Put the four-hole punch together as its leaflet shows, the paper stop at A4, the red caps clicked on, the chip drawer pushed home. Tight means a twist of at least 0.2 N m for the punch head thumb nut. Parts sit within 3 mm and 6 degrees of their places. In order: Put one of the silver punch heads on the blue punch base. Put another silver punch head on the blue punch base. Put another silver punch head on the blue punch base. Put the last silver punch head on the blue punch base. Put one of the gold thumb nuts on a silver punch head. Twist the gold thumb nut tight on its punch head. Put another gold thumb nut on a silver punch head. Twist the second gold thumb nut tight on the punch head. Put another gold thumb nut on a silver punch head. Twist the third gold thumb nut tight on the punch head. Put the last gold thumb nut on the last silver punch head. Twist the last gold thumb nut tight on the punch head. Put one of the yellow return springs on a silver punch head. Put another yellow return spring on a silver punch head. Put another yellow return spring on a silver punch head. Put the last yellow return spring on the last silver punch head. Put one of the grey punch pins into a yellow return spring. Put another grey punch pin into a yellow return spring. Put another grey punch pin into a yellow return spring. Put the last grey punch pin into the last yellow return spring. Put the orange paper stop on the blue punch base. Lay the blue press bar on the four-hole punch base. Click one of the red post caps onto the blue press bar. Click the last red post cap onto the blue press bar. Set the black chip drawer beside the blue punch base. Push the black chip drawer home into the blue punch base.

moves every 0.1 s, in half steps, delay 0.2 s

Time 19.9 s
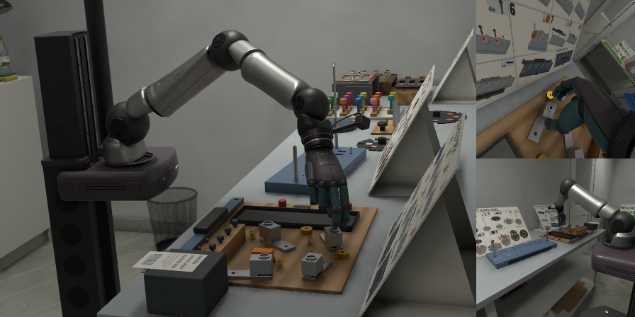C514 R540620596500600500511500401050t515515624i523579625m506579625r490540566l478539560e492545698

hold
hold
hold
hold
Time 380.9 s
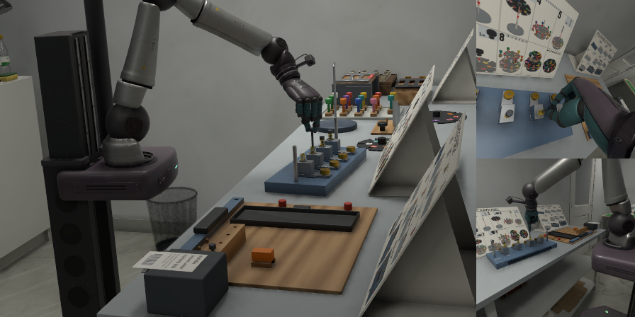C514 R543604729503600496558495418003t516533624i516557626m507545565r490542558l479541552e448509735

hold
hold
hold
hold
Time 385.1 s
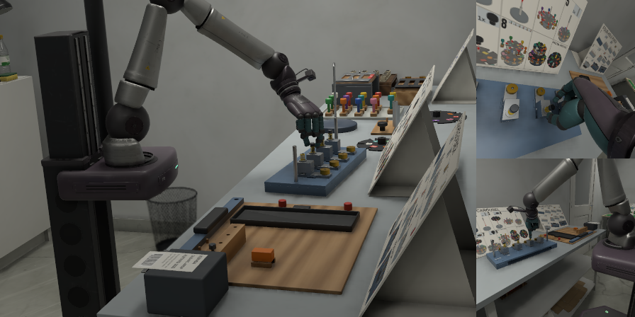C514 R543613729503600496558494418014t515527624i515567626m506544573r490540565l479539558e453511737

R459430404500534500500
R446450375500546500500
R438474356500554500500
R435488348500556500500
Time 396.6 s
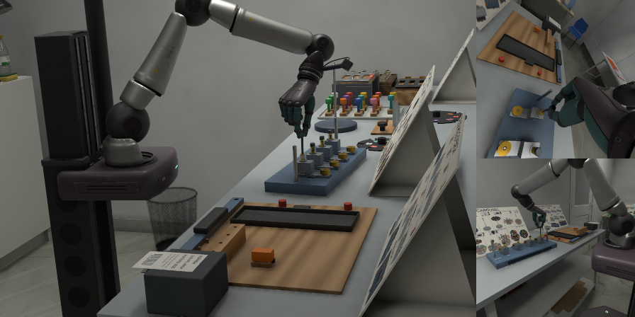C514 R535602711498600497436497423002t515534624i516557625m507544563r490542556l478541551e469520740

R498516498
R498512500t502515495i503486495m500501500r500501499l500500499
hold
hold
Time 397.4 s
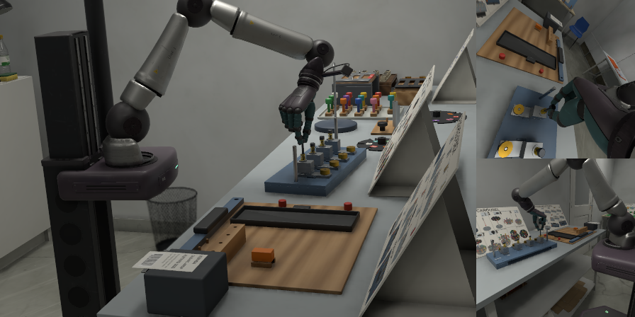C514 R535606711498600497436497423002t515534624i517558626m507545563r490543556l478541551e470521741

R494500499t501507498i499493498m500499501r500500501l501500501
R494502499
R496504499m500499502r500499502l501500502
hold
R498506500
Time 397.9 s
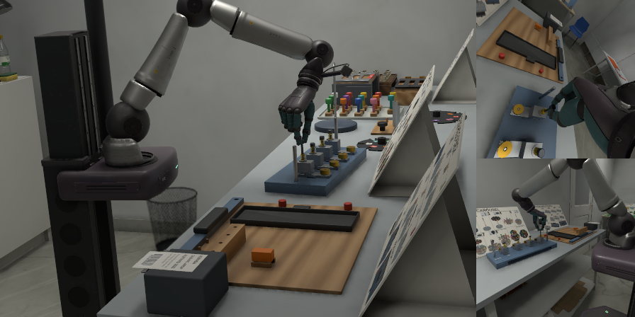C514 R534607711498600497436497423003t516534624i516558626m507545563r490543556l478541551e470521741

R498506498i501492497
R498508498i501491497
Rt500508498m500501499r500501499l500500499
hold
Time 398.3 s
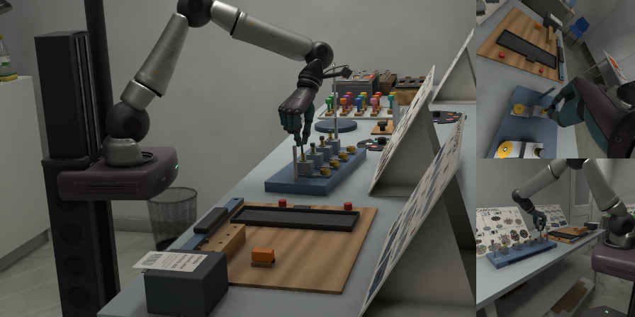C514 R534608711498600497436497423002t516534624i516558626m507544565r490542558l479541553e470521741

hold
Rt501509497i502490497m500500499r500500499
hold
Rl500500499
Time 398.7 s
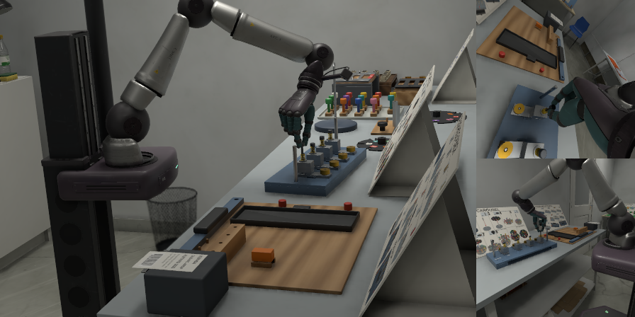C514 R534609711498600497436497423003t516534624i516558626m507545564r490543557l478541552e471521741

R496502499t500510497i501489496
R496510499
R498516500
R498522500t500511497
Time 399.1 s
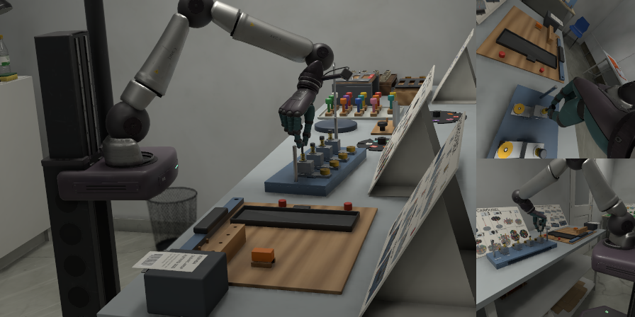C514 R534609711498600497436497423003t516534624i516558626m507545563r490543556l478541551e471521741

R498522498i502489496
R496518497
R498512498t500512496i502488496
R498508500
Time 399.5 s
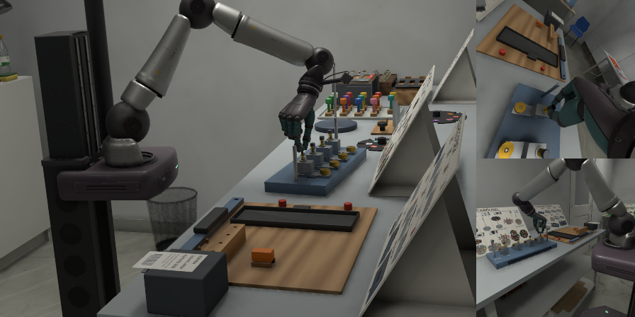C514 R534612711498600497436497423003t516534624i516558626m507545563r490543556l478541551e472522742

hold
Ri502487495
Rt501512496
hold
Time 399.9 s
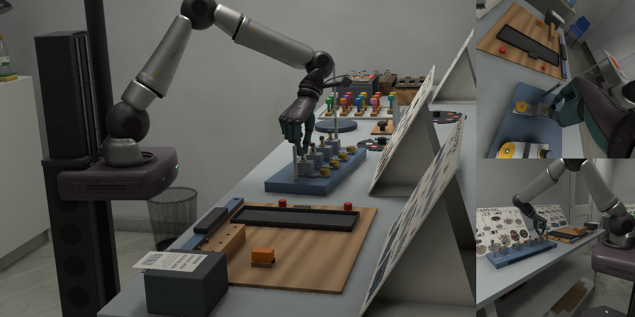C514 R534614711498600497436497423002t516534624i516558626m507545563r490543556l478541551e472523742

hold
Rt500507498i501493498
Rt499500500i500500501
Rt500498500i500502500
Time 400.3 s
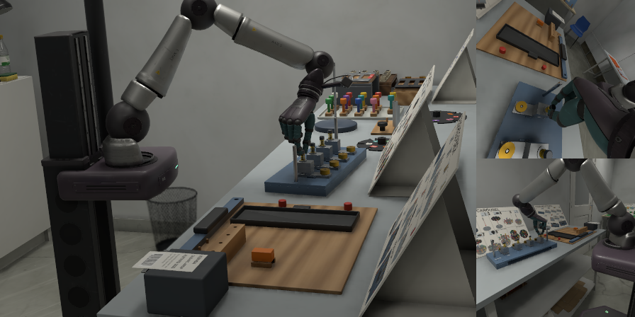C514 R534614711498600497436497423002t516534624i516558625m507545563r490543556l478541551e472523742

Rt500496500i500504499
Rt500494500i499507499m500500502r500499502l500499501
Rt500495500m500500504r500499504l501498505
Rt500498500m500499504l501498505
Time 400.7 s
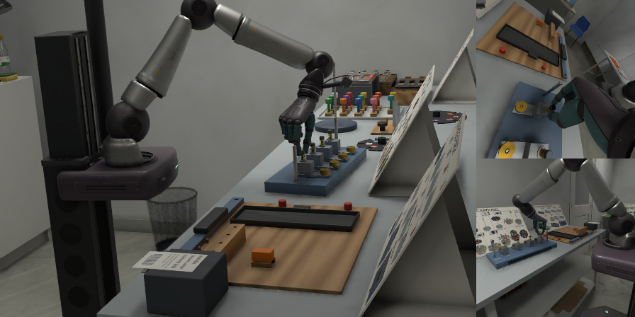C514 R534614712498600497436497423007t515531624i516561625m507545563r490543556l478541551e472523742

Ri500501500m500499507r500499506l501498504
Ri500499500l500500504
Rm499501504r500499505
R496490497m499500502r500500502l500500503
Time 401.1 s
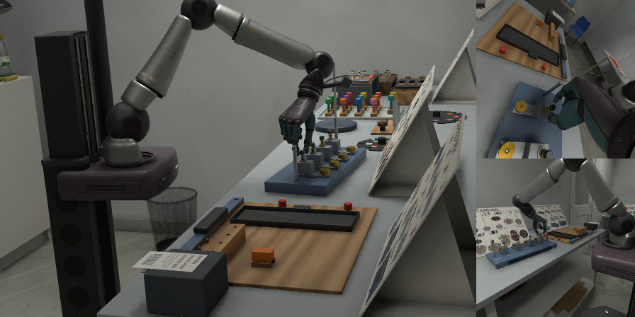C514 R534614711498600497436497423012t515528624i515566625m507544570r490541562l479539556e472523742

R496474497m500500502r500500502
R492458500
R485448503m500500502
R483454505
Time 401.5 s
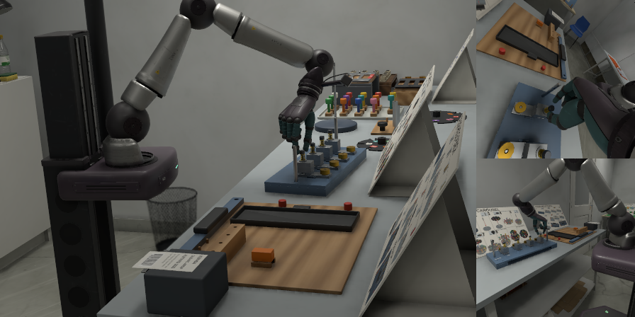C514 R534612711498600497436497423012t515528624i515566625m506544573r490541566l478539560e472522742

hold
hold
hold
hold
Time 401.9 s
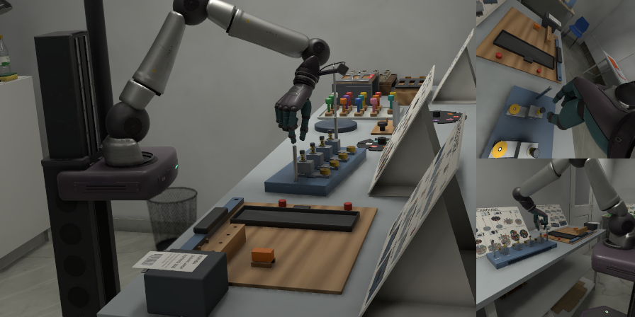C514 R532605712498600497436497423012t515528624i515565625m506543574r490541566l478539560e468519741

Rt500499501i500502501
Rt499491502i500512502m499501509
Rt499477502i503525502m498514535
Rt500467499i507533499m498537547
Rt501472497i505525497m499557537
Rt501481497i506515497m502543516
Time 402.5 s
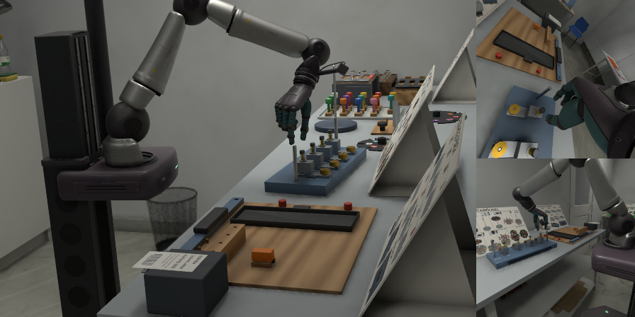C514 R532605712498600497436497423029t514518626i516579628m505544588r490541566l478539560e468519741

Rm502525502
Rt500496499m502512500
hold
hold
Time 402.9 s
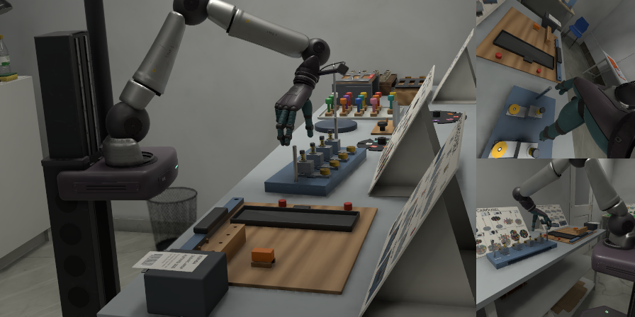C514 R532605712498600497436497423096t515489623i523604625m506599626r490541566l478539560e468519741

hold
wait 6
R495488485500498500500t500506501i500496501m500496499
R490480467t500517501i500484501m500488499
R483476435500494500500t500516501m500489500
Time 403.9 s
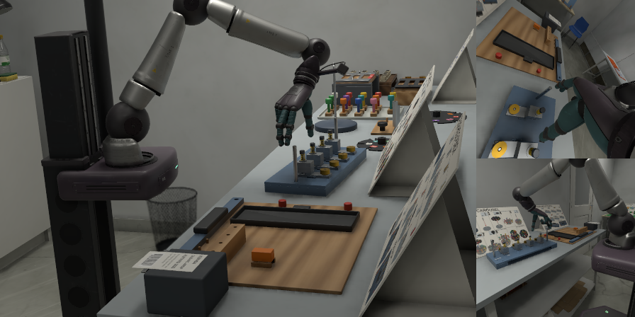C514 R532605712498600497436497423096t515488623i524605624m507606626r490541566l478539560e468519741

R477480405500492500500t500513500i500488500m500487500
R471486375500490500500t500514500i500489500m500488500
R466492356500488500500t500515500i500488500m500488500
R464496346500488500500t500514500i500488500m500488500e484482450
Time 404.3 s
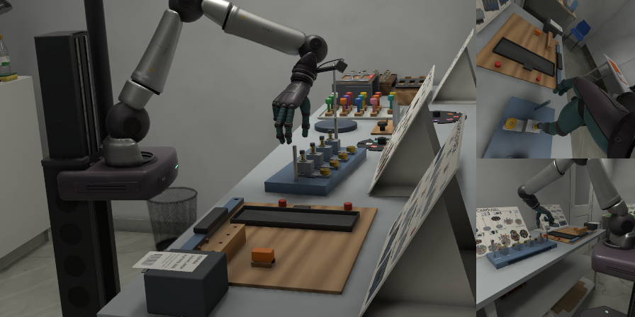C514 R530602701498600497439497421069t515506624i524588625m506591625r490541566l478539560e465517738

R463496341500488500500t500504500i500490500m500488500
R463498341500488500500t500502500i500495500m500490500
R463498341498488500500t500502500i500497500m500495500
R463498341498486500500m500497500
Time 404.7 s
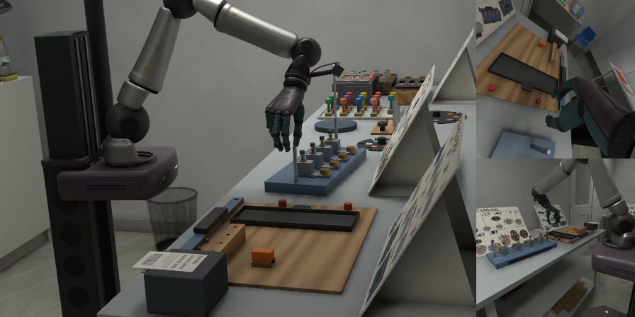C514 R524601676498600498444497417040t515520624i524573626m506576625r490541566l478539560e463514730

R461500343498486498500i500497500r500500499
R461500343500486498500t500506499i499495499m500496499r500500498l501501498
R461500343498488498500t500501500i500499500m500499500r500499500l500501500
R463498341498488500500i500502500m500501500r500500501
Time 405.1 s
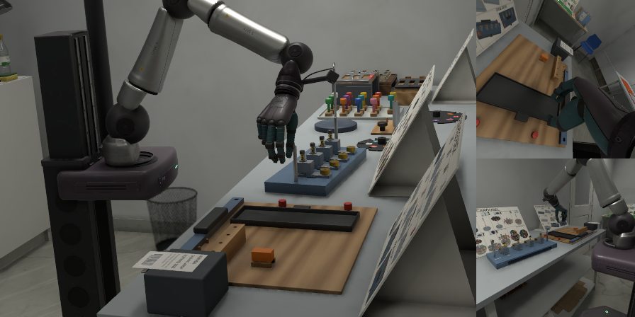C514 R519601650498600497451497413034t515522624i524571625m506571625r490541566l478539560e463514722

R465498342498488500500l500500501
R463498341500488500500
R463500343500486500500
R463500343498486500500
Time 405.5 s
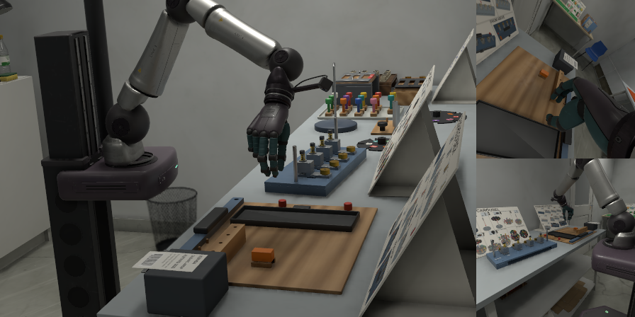C514 R513601624499600497457497410034t515523624i524571625m506571625r490540566l478539560e466516713

R464506346498486500500e508536404
R467528352498488498500
R468556367498490498500
R477586401498492498500
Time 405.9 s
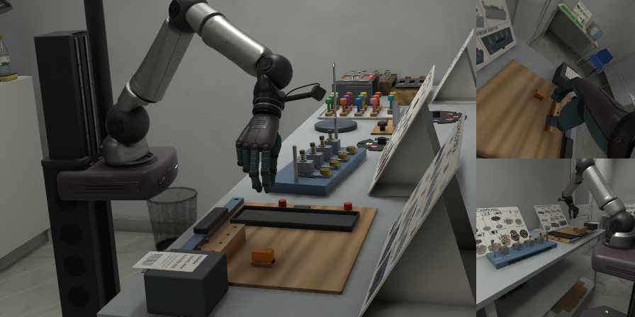C514 R507602598498600497464497407034t515523624i524572625m506572625r490540566l479539560e469521698

R486604438
R493598472
R498580491
R498550500
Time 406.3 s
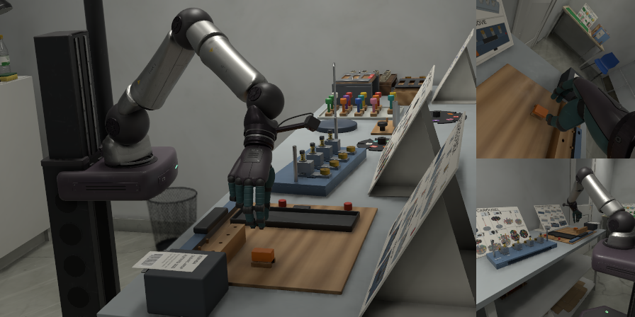C514 R503616581499600497468497405034t515523624i524572625m506572625r490540566l479539560e471530684

R500528502
R500512502
R500506502
hold
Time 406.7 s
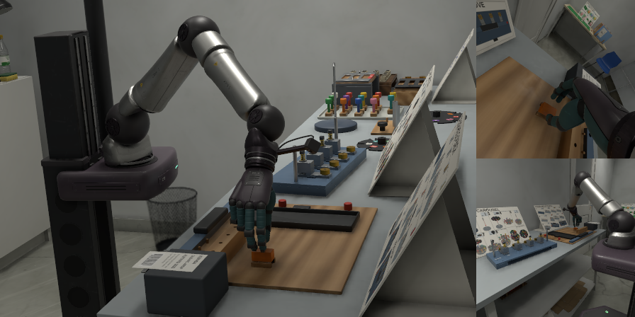C514 R503625580499600497468497405034t515523624i524572625m506572625r490540566l479539560e475534681

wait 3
R498498502
R497498504
R497498505
hold
hold
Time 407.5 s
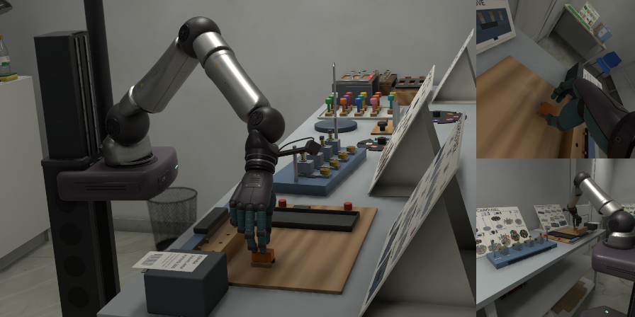C514 R503625580499600497468497405034t515523624i524572625m506572625r490540566l479539560e475535681

hold
R500508502
R500518502
R500526502500500502500
R500526502
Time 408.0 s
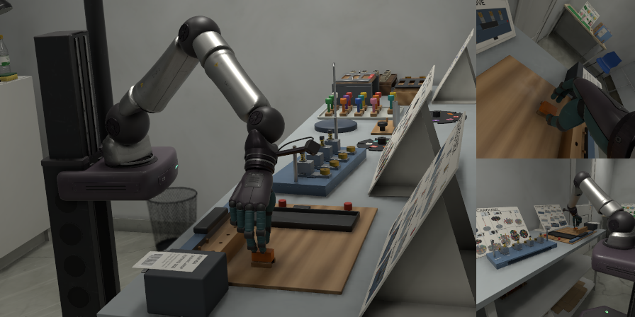C514 R503625581499600497468497405034t515523624i524572625m506572625r490540566l479539560e475535681

hold
R500508502
hold
hold
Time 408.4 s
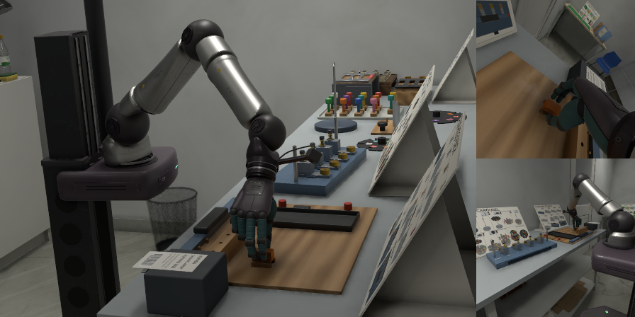C514 R503630581499600497468496405034t515523624i524572625m506572625r490540566l479539560e477537681

hold
Rt500505500i500495500m500495500
hold
Rt500505500i500495500m500495500
Rt500504500i500495500m500495500
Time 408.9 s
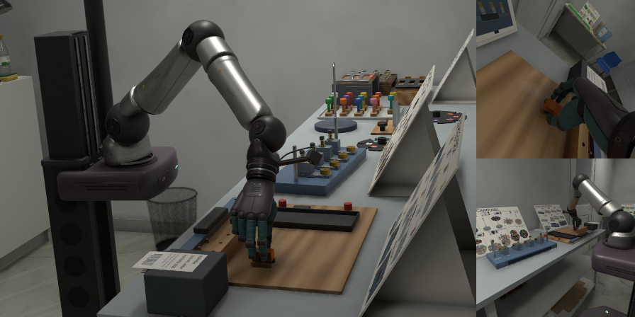C514 R503630581499600497468496405029t515525624i524569625m506569625r490540566l479539560e477537681

Rt500504500i500495500m500495500
Rt500504500i500495500m500495500
Rt500501500i500499500m500499500
Rt500509497i499497498m500497498r500500498l500500499
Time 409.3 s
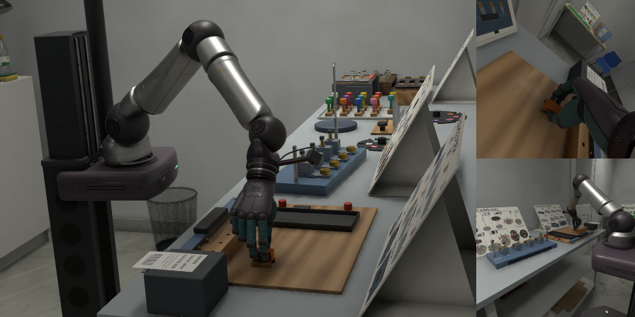C514 R503630581499600497468496405020t515529625i524564626m506564625r490540566l479539560e477537681

Rt501517494i499493497m499494496r500500497l500500497
Rt502522493i499490497m499491496l501500497
R498496502t502520493r500500497
R498492502i498490497m500490497r500500497l501501498
